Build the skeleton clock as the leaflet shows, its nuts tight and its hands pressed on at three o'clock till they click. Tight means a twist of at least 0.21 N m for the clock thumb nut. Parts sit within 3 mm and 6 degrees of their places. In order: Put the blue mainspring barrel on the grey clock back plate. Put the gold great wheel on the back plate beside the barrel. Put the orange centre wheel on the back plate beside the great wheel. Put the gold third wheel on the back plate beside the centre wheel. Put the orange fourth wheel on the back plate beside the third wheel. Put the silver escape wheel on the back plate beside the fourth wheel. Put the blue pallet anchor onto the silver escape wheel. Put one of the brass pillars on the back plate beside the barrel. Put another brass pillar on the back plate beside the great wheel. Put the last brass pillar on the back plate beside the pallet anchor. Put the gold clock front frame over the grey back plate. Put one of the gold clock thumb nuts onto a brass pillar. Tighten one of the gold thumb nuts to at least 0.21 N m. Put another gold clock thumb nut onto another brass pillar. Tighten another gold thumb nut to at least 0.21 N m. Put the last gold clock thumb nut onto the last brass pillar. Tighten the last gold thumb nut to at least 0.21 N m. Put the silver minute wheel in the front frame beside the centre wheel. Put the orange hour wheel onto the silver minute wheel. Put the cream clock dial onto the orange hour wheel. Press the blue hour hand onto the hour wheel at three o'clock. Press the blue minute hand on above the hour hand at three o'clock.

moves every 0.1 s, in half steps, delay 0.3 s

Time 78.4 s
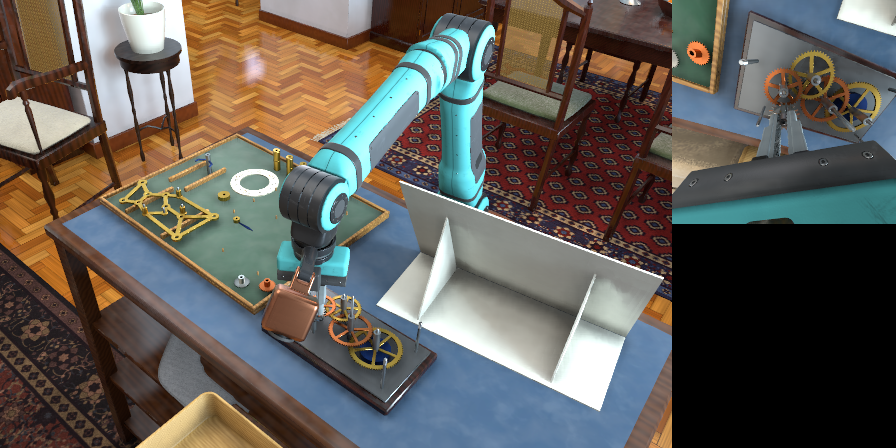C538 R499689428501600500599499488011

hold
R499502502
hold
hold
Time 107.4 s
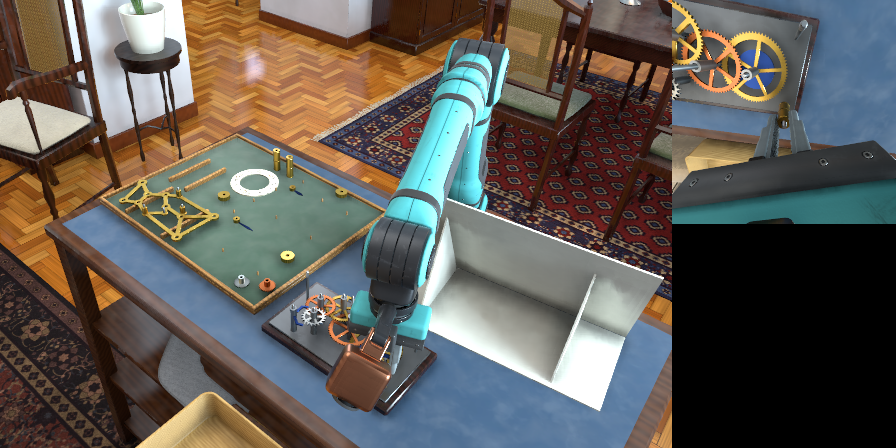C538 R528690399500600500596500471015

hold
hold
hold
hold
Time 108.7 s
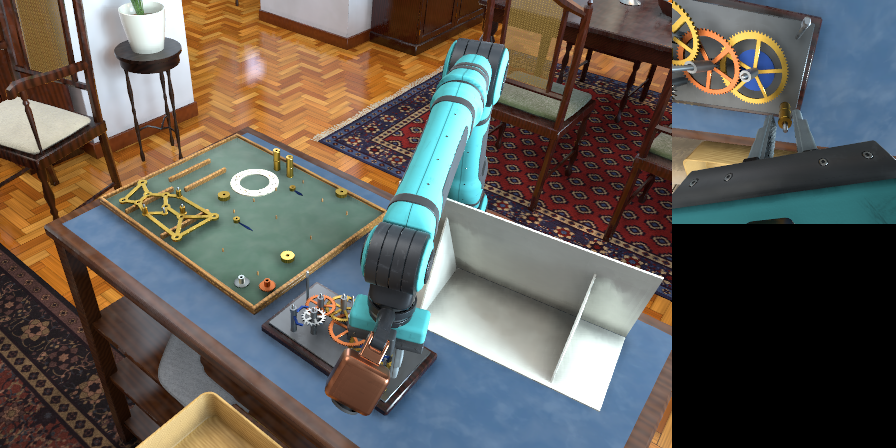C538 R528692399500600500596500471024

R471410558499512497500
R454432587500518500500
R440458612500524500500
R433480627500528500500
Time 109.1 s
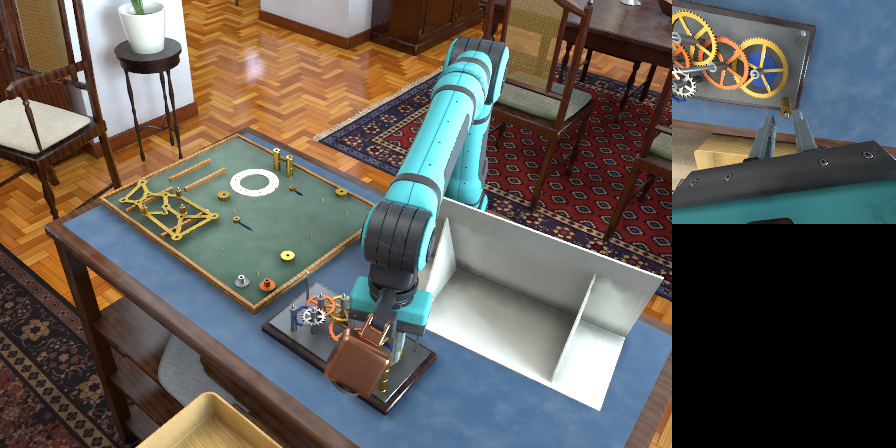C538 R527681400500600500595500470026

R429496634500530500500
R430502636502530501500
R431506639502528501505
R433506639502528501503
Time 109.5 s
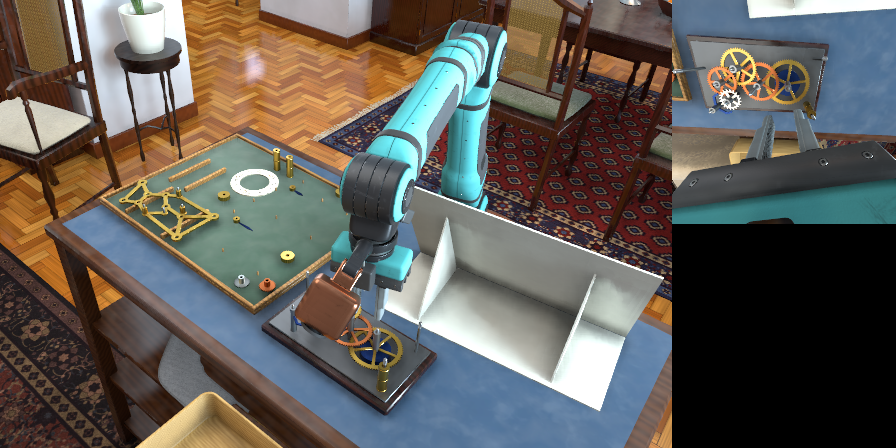C538 R519673415501600499591499459028

R437506641500528500500
R440506642499528502500
R444508644501526503500
R448508645501526503500
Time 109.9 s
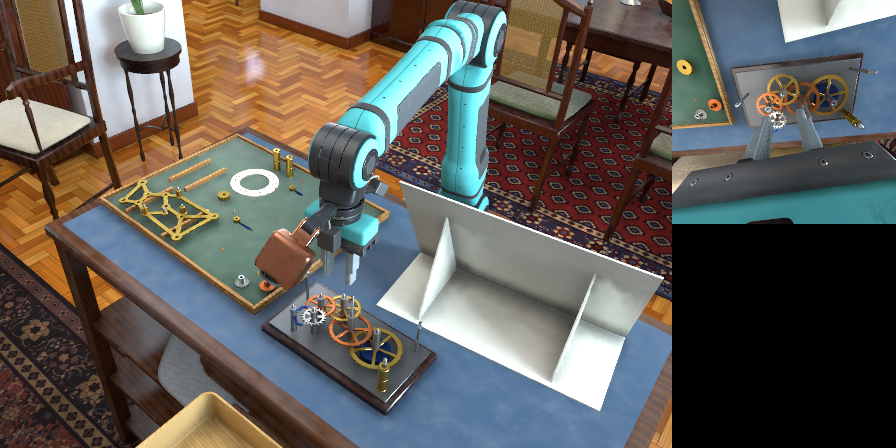C538 R507674439501600500583499444031

R452506644502524501500
R456506646502524501500
R460506647502524501504
R465506649502522501500
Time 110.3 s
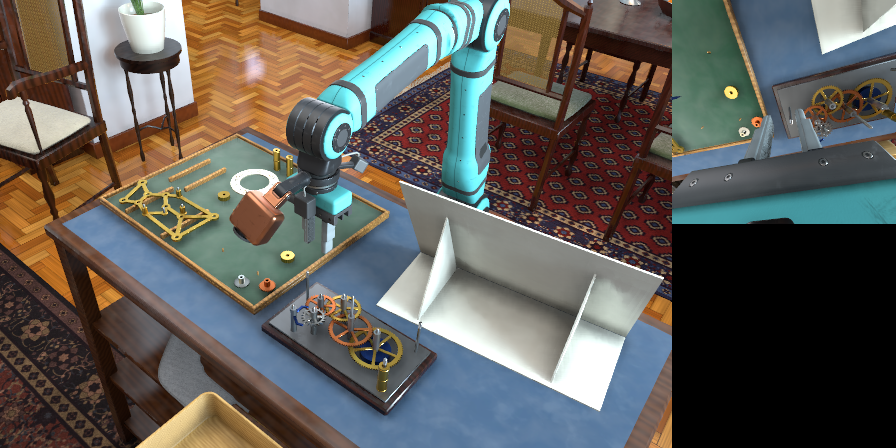C538 R499676458501600499575499434031

R469508650502522501500
R474508650502520501500
R476506651502520501500
R477506651502520501500
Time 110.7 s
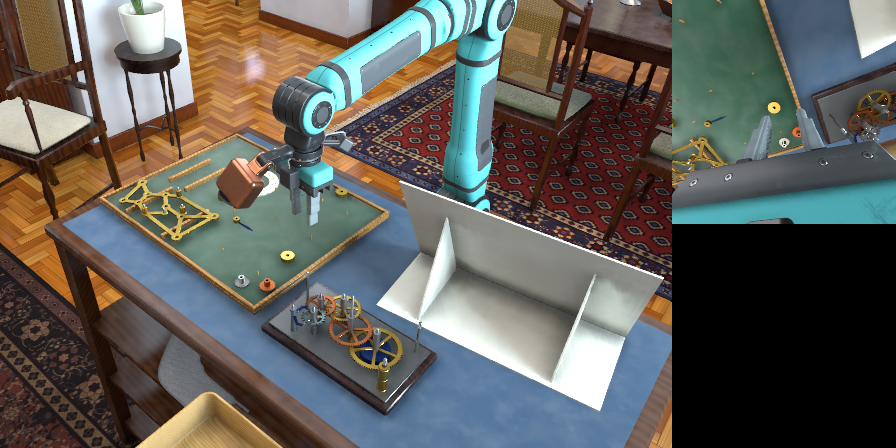C538 R492677481501600499565499424035

R479506652502520501503
R479506652502518501500
R479506652501518503495
R479508652501518503500
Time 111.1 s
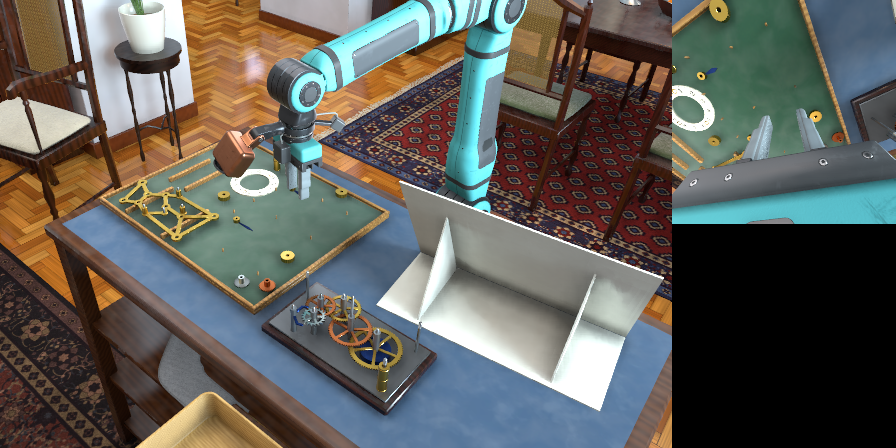C538 R488678504501600499556499417035

R480510650502518501500
R481512646502518501500
R481518642502518501500
R484524626502516501500
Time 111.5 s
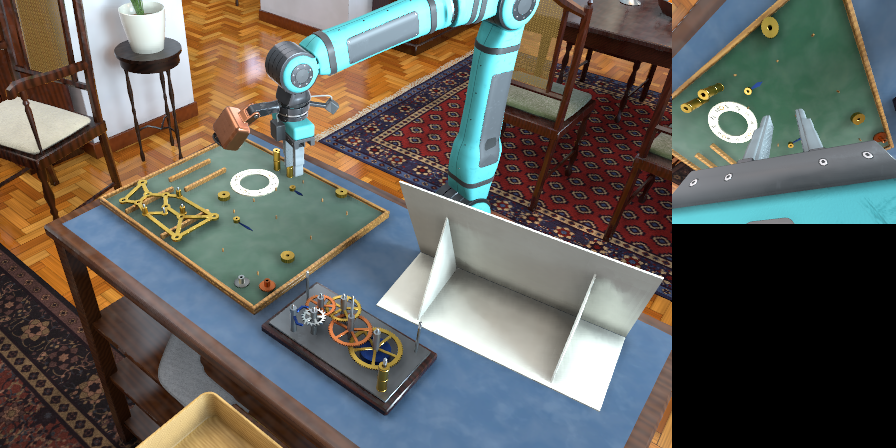C538 R484680530500600499546499411033

R487534602502512501500
R492532569502508501500
hold
R498510516
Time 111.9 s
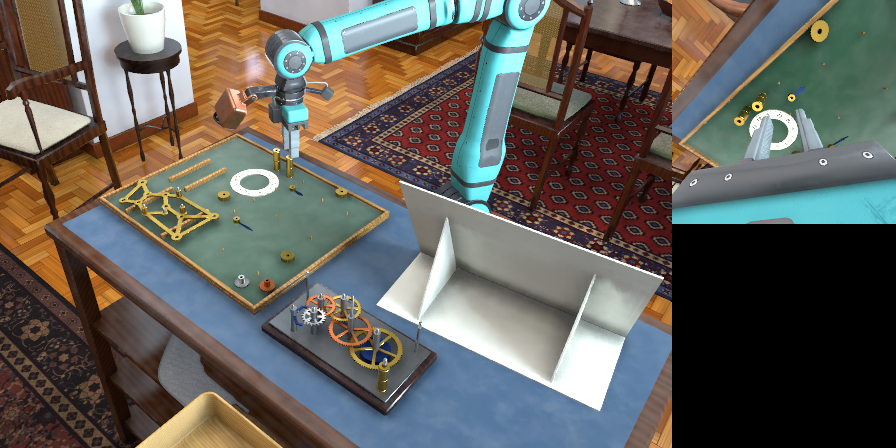C538 R482683550501600499538499408033

hold
hold
hold
hold
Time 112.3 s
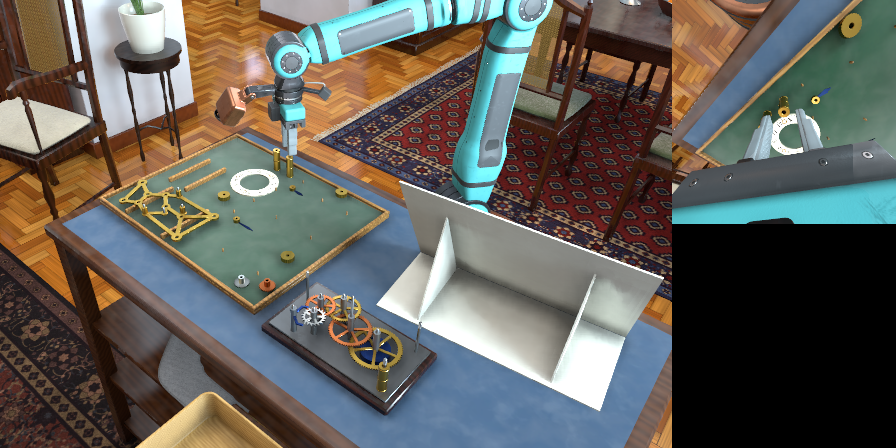C538 R481687558501600499535499406033

hold
R504498499
R505498498
hold
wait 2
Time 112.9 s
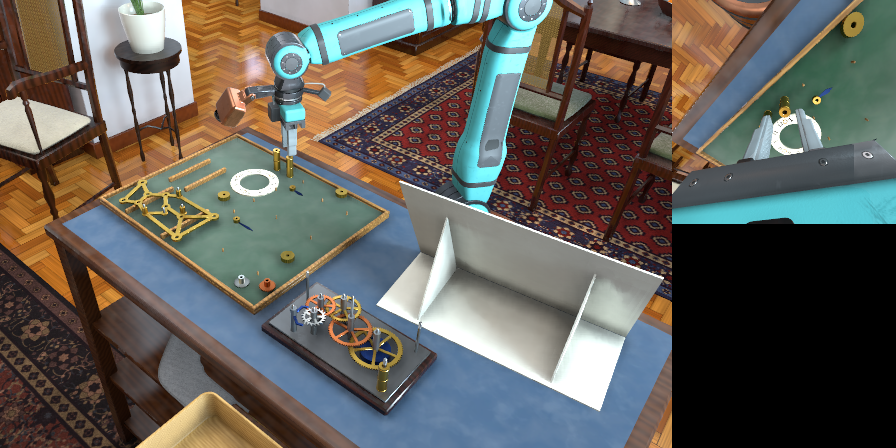C538 R480687558500600500535500406033

hold
R502512501
R501528503499502502500
R501540503
R502540501
R502526501
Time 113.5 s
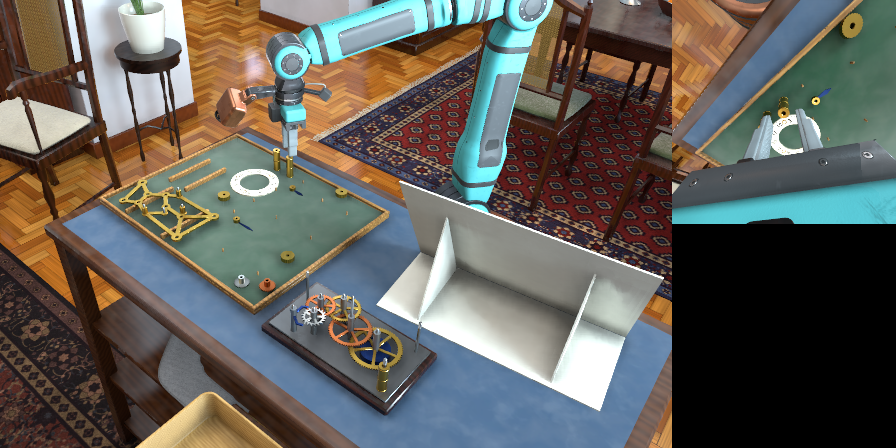C538 R481688558500600500535500406033

R502514501500500500500
hold
R502500501500500500467
hold
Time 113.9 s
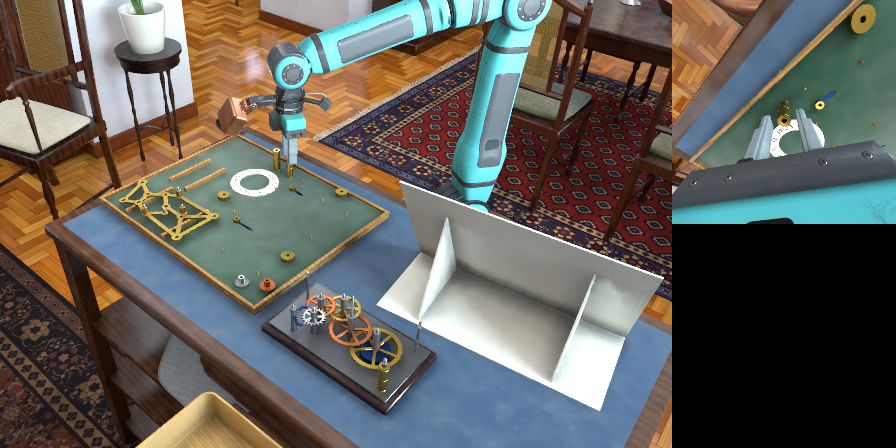C538 R481694558500600500534500406033

hold
hold
R502494501
R502478501
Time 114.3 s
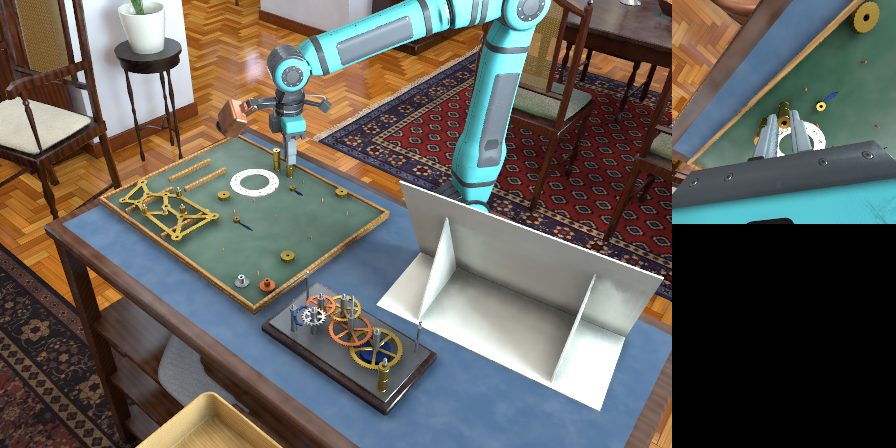C538 R481695558500600500534500406016

R503454499
R503426491
R507406475
R512406443
R519418411
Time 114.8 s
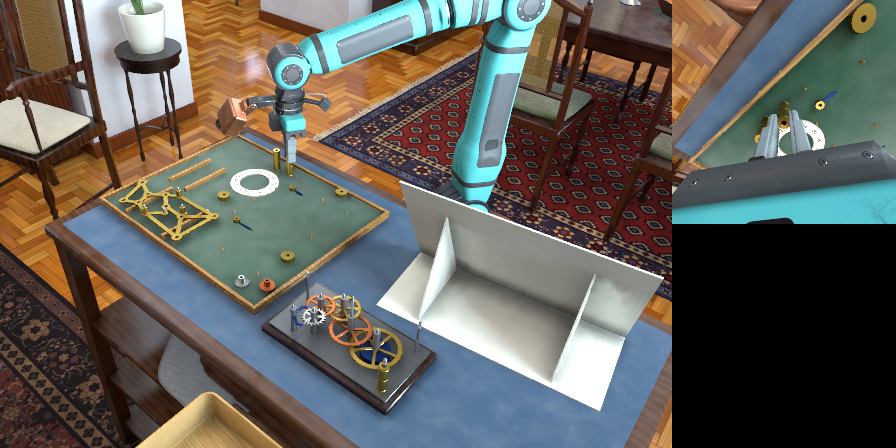C538 R481692558500600500534500406016

R524442381
R527460365
R528472357
R529480353
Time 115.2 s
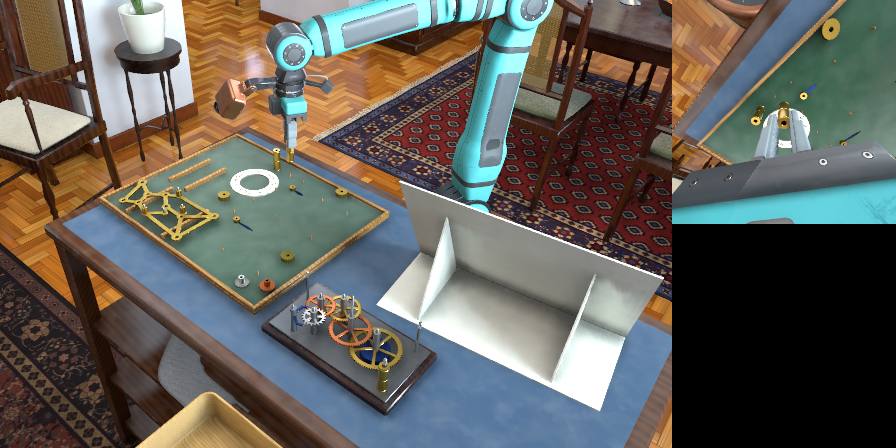C538 R482678549500600500534500406016

R528482351
R531484350
R529482349
R530484351
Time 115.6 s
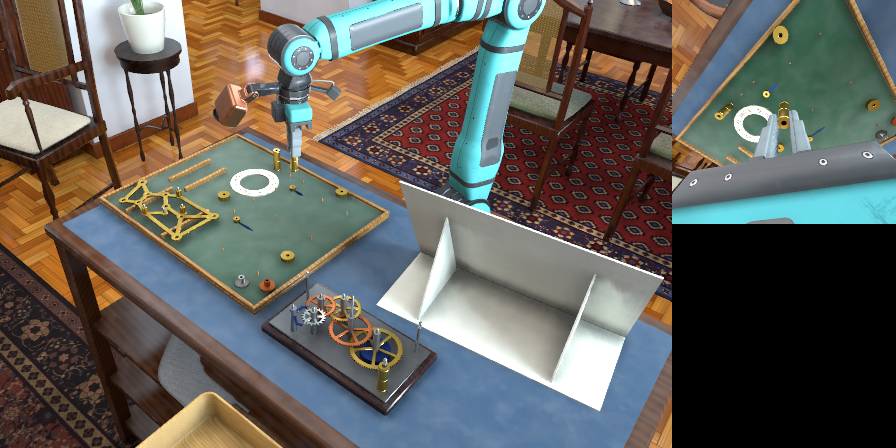C538 R485673530499600500534501406016

R528484351
R528484351
R528484351
R530484351
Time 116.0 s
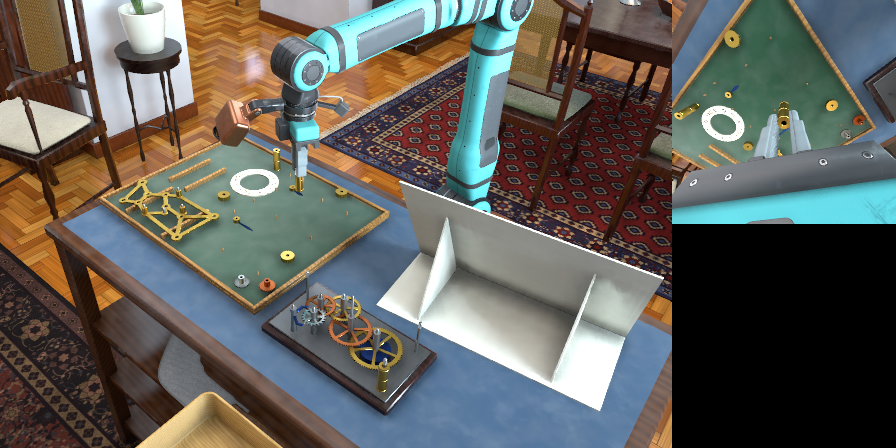C538 R489671507500600500534501406016

R530484351
R532484352
R535484351
R540484353
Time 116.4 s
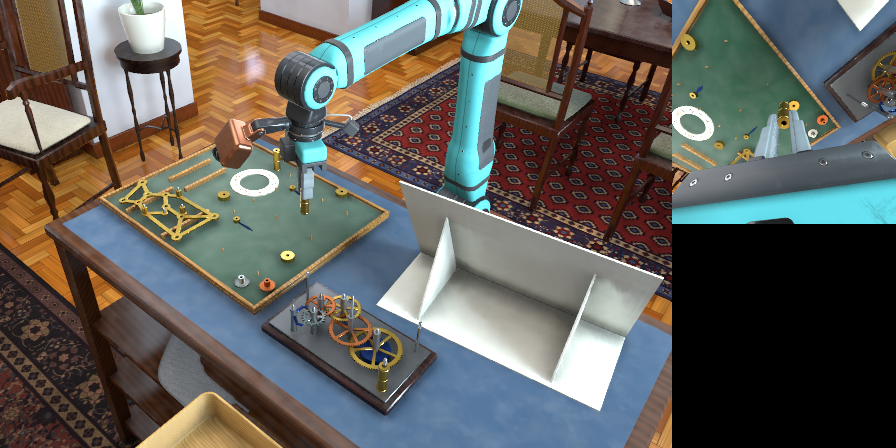C538 R494668481500600500534500406016

R550484356
R558482362
R571482368
R583482377
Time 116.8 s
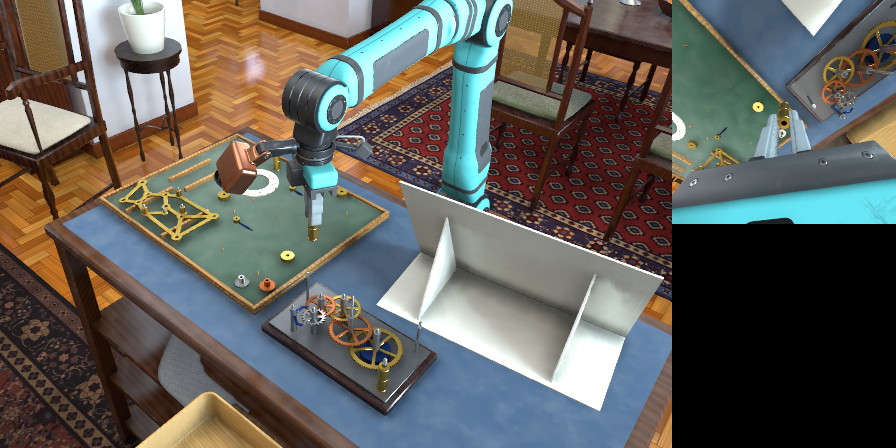C538 R498667460500600500534500406016

R601482392
R614482407
R625486424
R631492437
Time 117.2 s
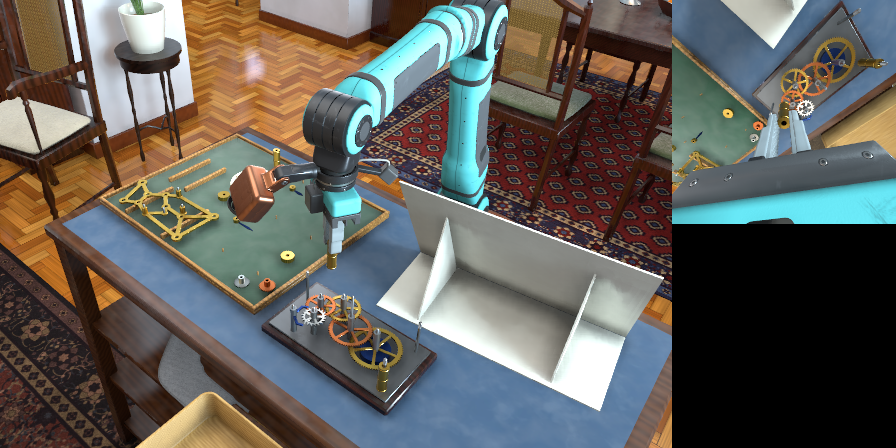C538 R510664437499600500534500406016

R627508444
R617526453
R587544465
R556552480
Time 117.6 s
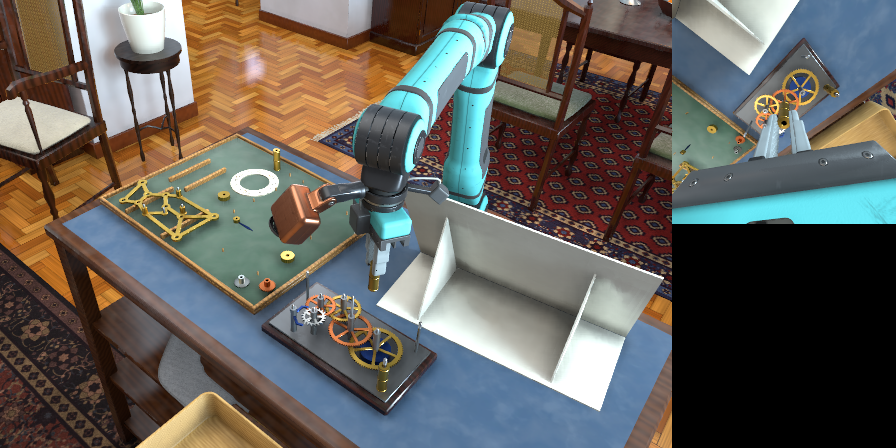C538 R526662425499600500534500406016

R529540491
R511522498
hold
hold
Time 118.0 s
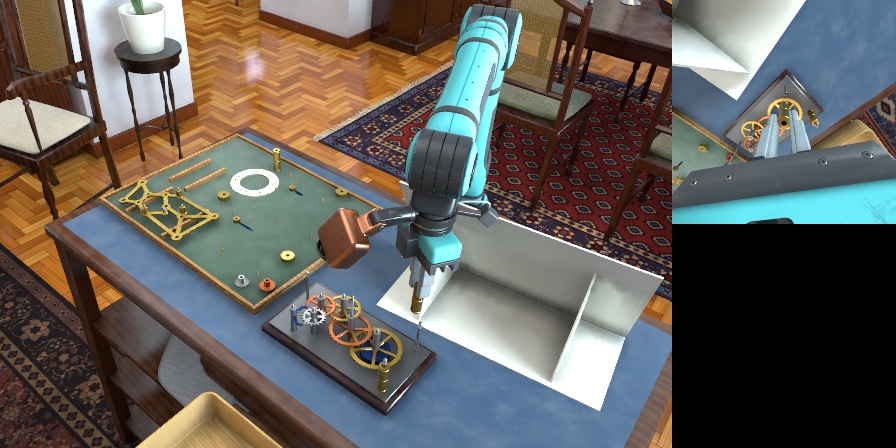C538 R542668419499600500534500406016

hold
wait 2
R499496504
R496496505
hold
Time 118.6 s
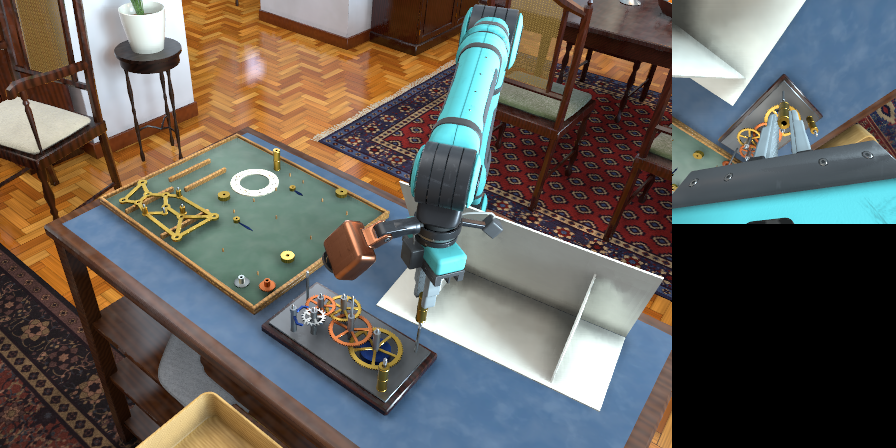C538 R543671418500600500534500406016

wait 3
R501498503
R503502503
R505506504
R504508506
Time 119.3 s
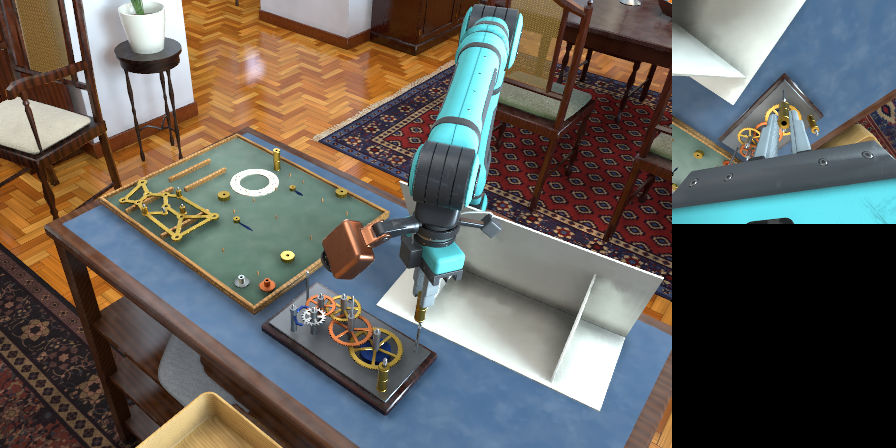C538 R543671418500600500534500406016

R502510505
R501512504
R499512502
R499514502
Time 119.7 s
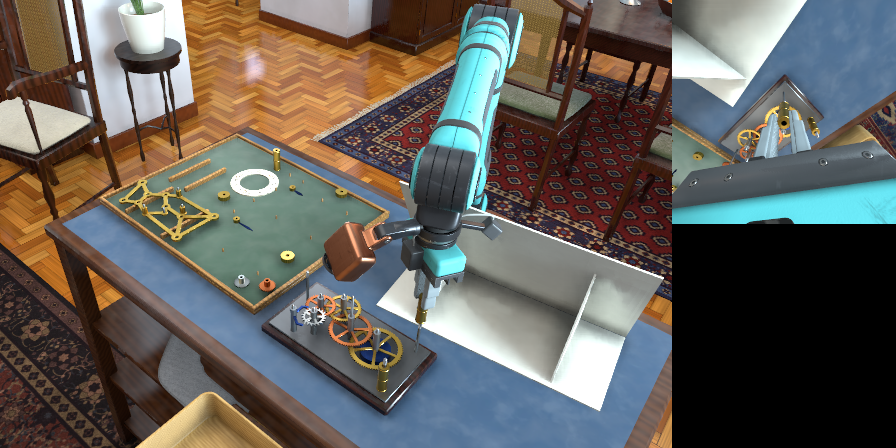C538 R544672418500600500534500406016

R499512502
R499512502
R499512502
R499512502
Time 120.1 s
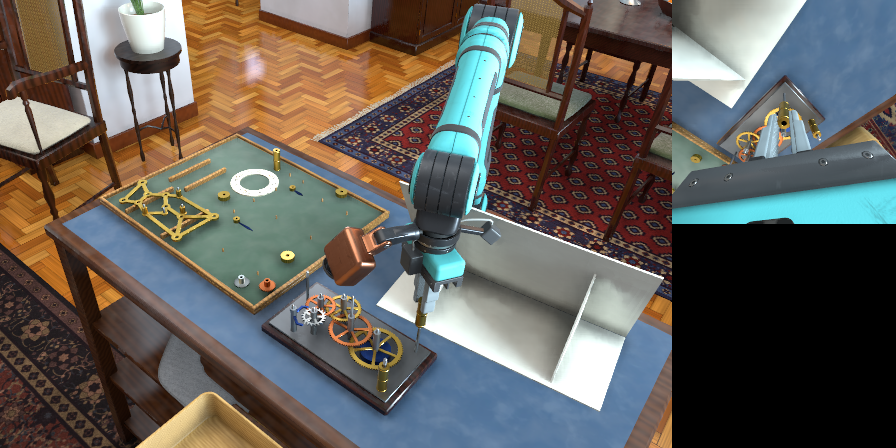C538 R544675418500600500534500406016

R499514504
R501512504
R501514504
R501512503
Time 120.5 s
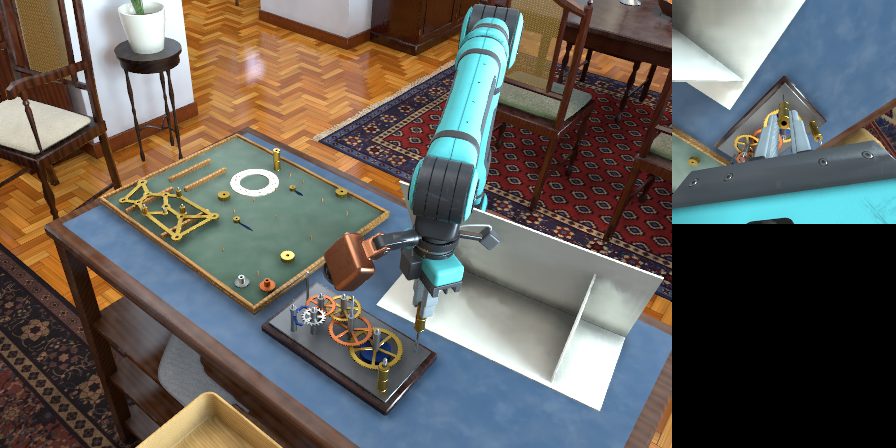C538 R544677418500600500534500406016

R499512502
R499512502
R499512502
R499514502
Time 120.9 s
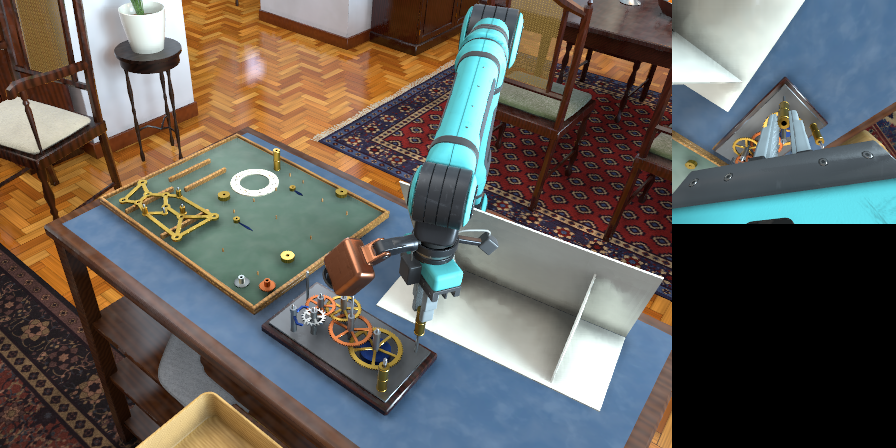C538 R544680419500600500534500406015

R499512502
R499514502
R499512504
R501514504
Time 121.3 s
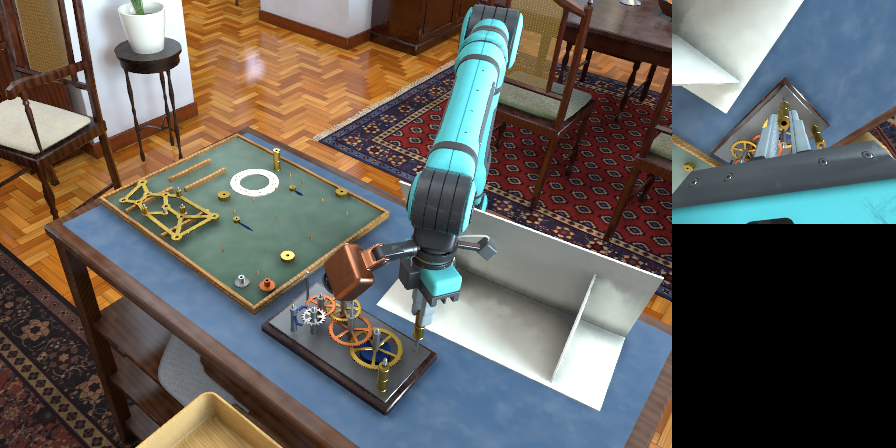C538 R544682418500600500534500406015

R499512504
R499512502
R499512502
R499514502
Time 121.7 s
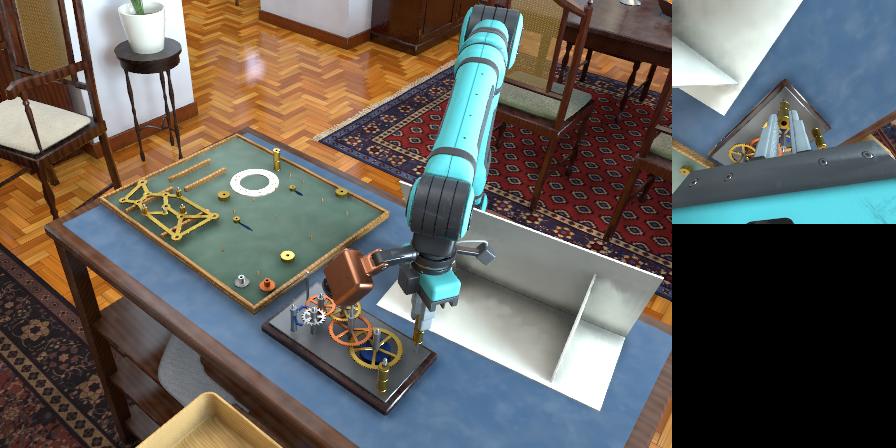C538 R544685418500600500534500406015

R499514502
R499514504
R499512504
R499512504
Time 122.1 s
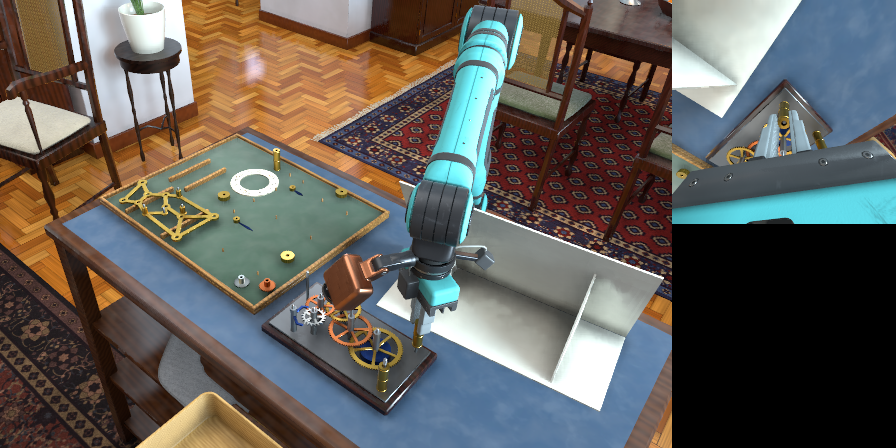C538 R544688418500600500534500406015

R499512504
R499512502
R499510502
hold
